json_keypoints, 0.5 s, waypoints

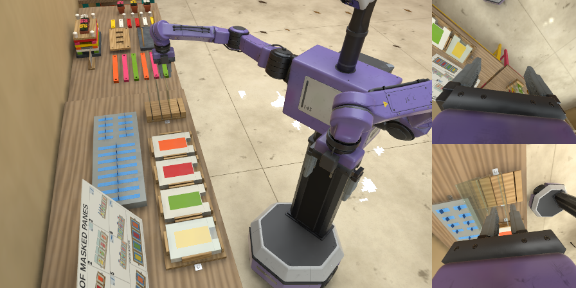R 262 -724 188, -2 1 -100, -84 54 2, 26. L 528 221 424, 0 0 -100, 0 100 0, 94. Base. Camera 1121 405 1054, -54 -50 -68, -70 72 2
{"right": {"points": [263.8, -725.3, 308.3, 281.3, -736.6, 187.9, 242.2, -711.5, 188.8]}, "left": {"points": [527.5, 220.9, 543.6, 527.5, 277.9, 423.6, 527.6, 163.9, 423.6]}, "base": [0.0, 0.0, 0.000]}

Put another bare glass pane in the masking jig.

{"right": {"points": [263.3, -725.8, 263.2, 280.7, -737.1, 142.7, 241.6, -712.0, 143.7]}, "left": {"points": [527.7, 221.4, 543.4, 527.7, 278.3, 423.4, 527.8, 164.3, 423.5]}}
